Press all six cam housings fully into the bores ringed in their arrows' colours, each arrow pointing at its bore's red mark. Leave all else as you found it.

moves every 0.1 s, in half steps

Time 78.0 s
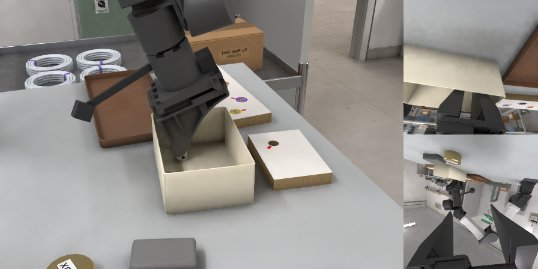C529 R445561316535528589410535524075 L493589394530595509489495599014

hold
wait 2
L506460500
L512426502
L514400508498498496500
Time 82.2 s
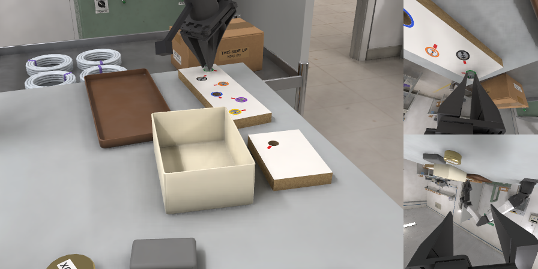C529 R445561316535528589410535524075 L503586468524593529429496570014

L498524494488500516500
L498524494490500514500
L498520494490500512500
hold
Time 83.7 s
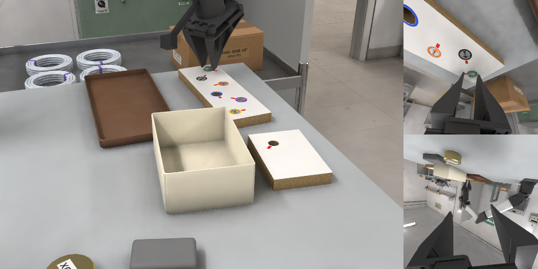C529 R445561316535528589410535524075 L504586468519595525430495571026

L502494512500500502500
hold
L498504508
hold
hold
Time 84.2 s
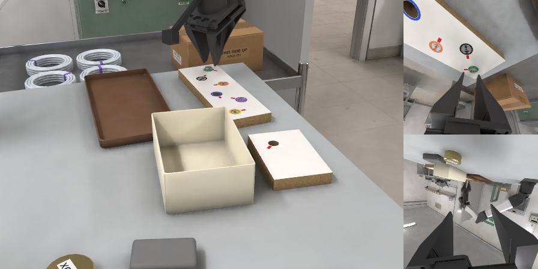C529 R445561316535528589410535524075 L505584469519595526430495571026

L496508506498500502474
hold
hold
hold
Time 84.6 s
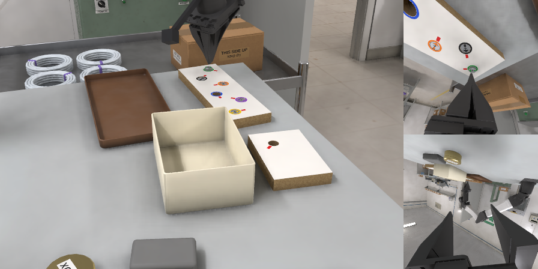C529 R445561316535528589410535524075 L505584469519595526430495571000

L498504504500500500500
L496496504500500498500
L494510504
L486536502496502504500
L484546498494502508500
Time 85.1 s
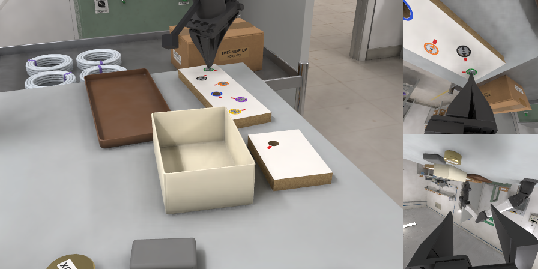C529 R445561316535528589410535524075 L504587469519595525430495571000

L482544496494500510500
L476554494492500514500
L470566488490500518500
L466572486490500520500
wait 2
L486526492494500512500
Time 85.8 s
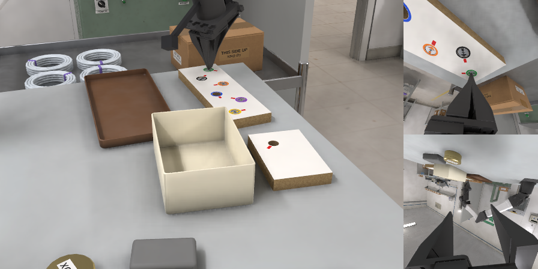C529 R445561316535528589410535524075 L504587469519595525430495571000

L500484492498500504500
L502458482498496498500
L504450470496494492500
L504454460496492488500
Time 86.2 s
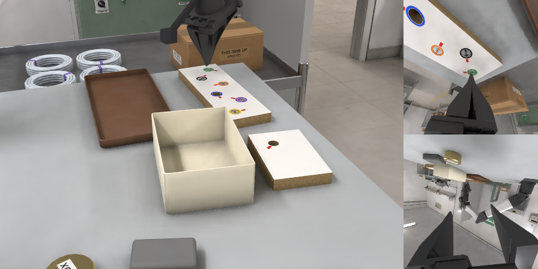C529 R445561316535528589410535524075 L504584466518596522428497570000

L508452458496492484500
L508458454496490484500
L505468446492486486500
L497480430488482488500
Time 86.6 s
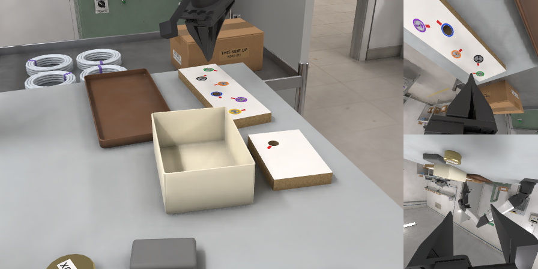C529 R445561316535528589410535524075 L504579457523595520423505564000

L491486416484480490500
L487488404480476488500
L483484394478474486500
L481480388478472486500
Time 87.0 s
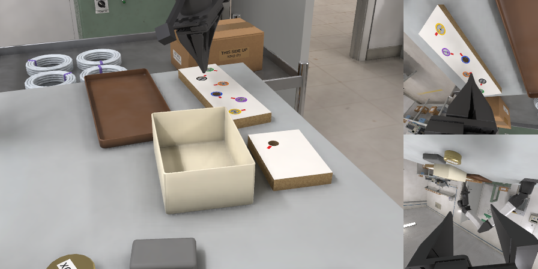C529 R445561316535528589410535524075 L501579439527596512415518549000

L483478382478470488500
L483478382478470490500
L483480386478470492500
L481484402482474498500
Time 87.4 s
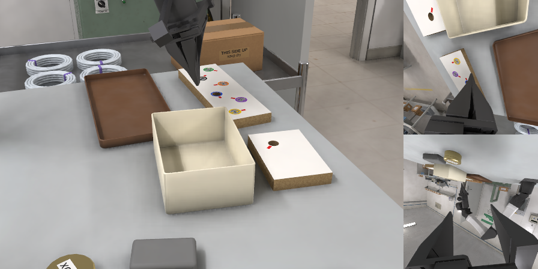C529 R445561316535528589410535524075 L498576419530595505408527529000

L483490414484478504500
L487496416486476512500
L489498410488474520500
L487496406490474526500
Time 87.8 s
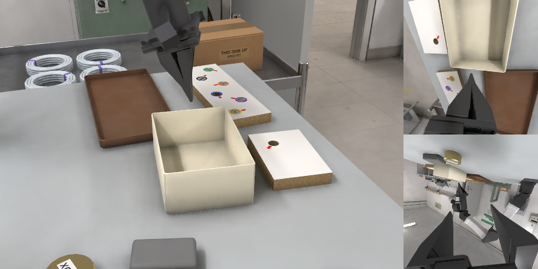C529 R445561316535528589410535524075 L496575403521598501403521512000

L491494408490474528500
L491498412490474532500
L489504416492476532500
L491506428494480530500
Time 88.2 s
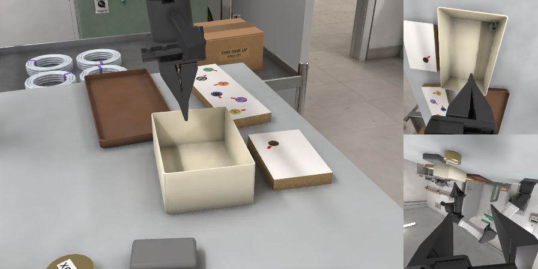C529 R445561316535528589410535524075 L494574387503600497400502496000

L493504442496484524500
L498502464496490514500
hold
hold
L502504494
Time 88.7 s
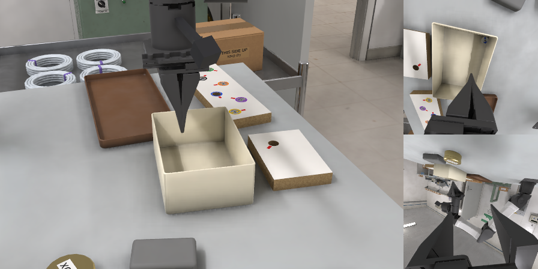C529 R445561316535528589410535524075 L493574382495600495401495490000

L502506490498498504530
L502516472496500510500
L501528452496500514500
L499534440494502518500
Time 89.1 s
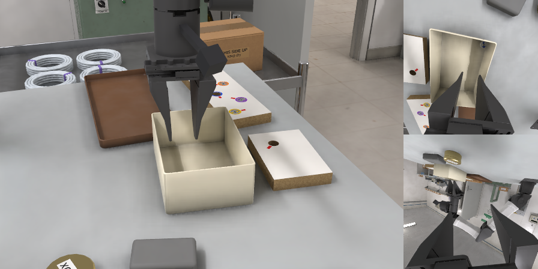C529 R445561316535528589410535524075 L493576378491599494401490490030

L499534440494500520500
L501534444494500520500
L501536450496500518500
L498538462500500516500
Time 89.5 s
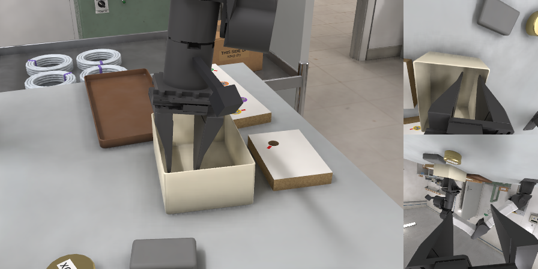C529 R445561316535528589410535524075 L493582369479597491403478492030

L498538474502498516500
L498528484
hold
L498508492500500502500
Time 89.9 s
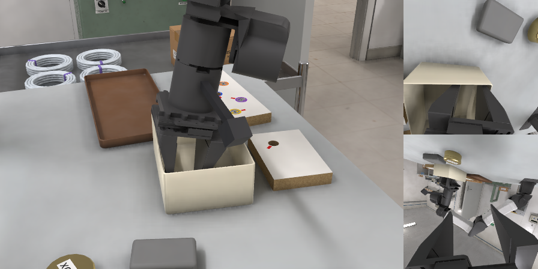C529 R445561316535528589410535524075 L493586366473596492404473491030

hold
L498508494
L498516500
L498526502500500504500
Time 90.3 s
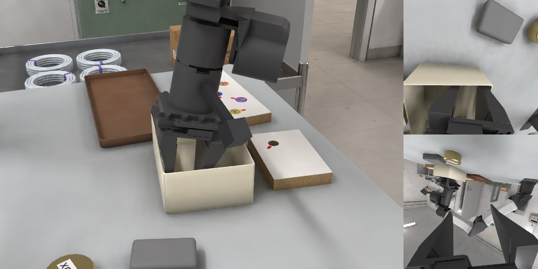C529 R445561316535528589410535524075 L493587366474596492404473491030

L496534504502502506500
L494534506504502504500
L502524504506500494500
L510518506508500482500
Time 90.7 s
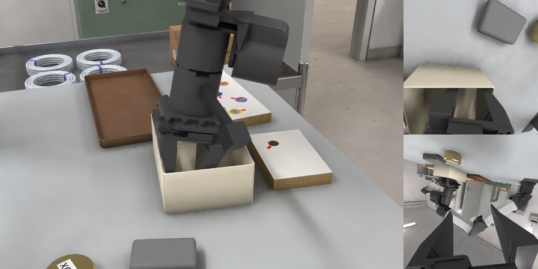C529 R445561316535528589410535524075 L494588366476597492403476491030

L516516508510500474500
L520516510512500470500
L524516512510498470500
L528518512510498470500
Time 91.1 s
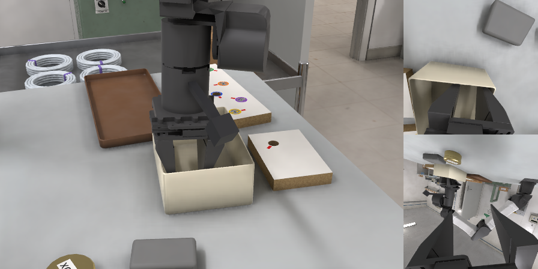C529 R445561316535528589410535524075 L496588367492600495401492491030

L532518512512498468500
L530518514512498472500
L522510512506498488500
L512502510500496508500
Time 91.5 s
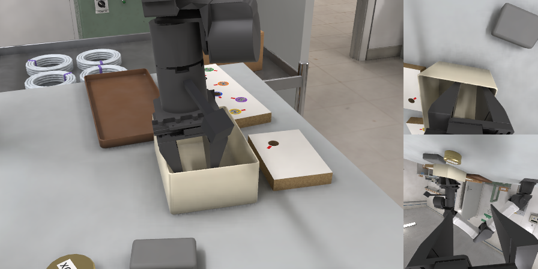C529 R445561316535528589410535524075 L499588368504600496401503490030

L504500504498498518500
L496502506498498522500
L490502502496500524500
L484504500496500524500
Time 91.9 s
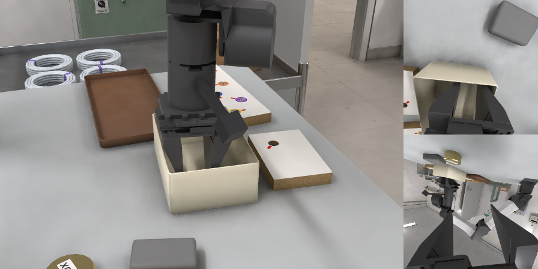C529 R445561316535528589410535524075 L497587368489599495401489490030

L482504496494500528500
L478506496494500530500
L482514498494500524500
L488522500
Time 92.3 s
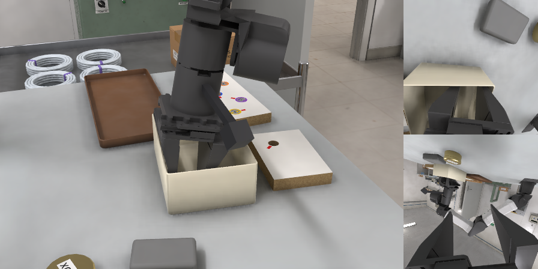C529 R445561316535528589410535524075 L494588367474596492404474490030

L494524500
L494522498500502502500
L498510496502502492500
L504496498504500482500
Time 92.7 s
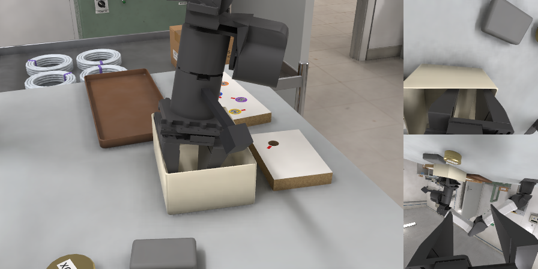C529 R445561316535528589410535524075 L494589367478597492403478491030

L506492498506500478500
L506488498506500478500
L506486496504502480500
L504486498502500482500
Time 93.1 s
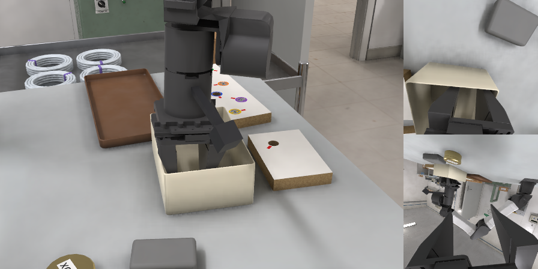C529 R445561316535528589410535524075 L496589367490599495401490491030

L504488498
hold
hold
L500490498502500496470
hold
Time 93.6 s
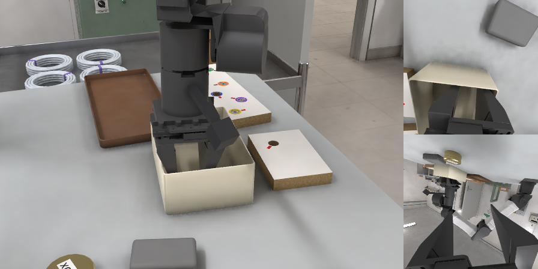C529 R445561316535528589410535524075 L496589367493600496401492490019

hold
hold
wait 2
L502456508500500496500
L504422518498500496500
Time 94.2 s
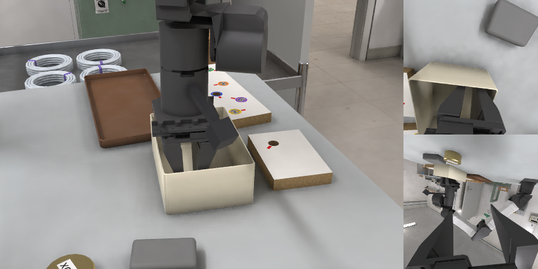C529 R445561316535528589410535524075 L496588367492600496401492490014

L508398520498506492500
L512398526500514488500
L508428542500538484500
L505464558502562480500
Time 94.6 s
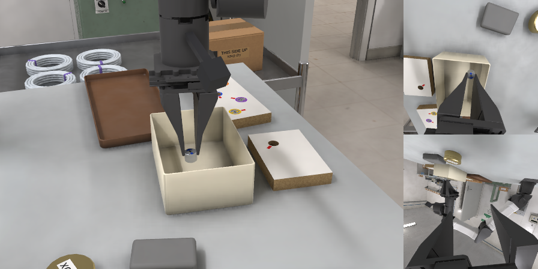C529 R445561316535528589410535524075 L496574371496600496400496501014

L507484566504576478500
L511490566506580476500
L511490566508582476500
L509490568510582476500
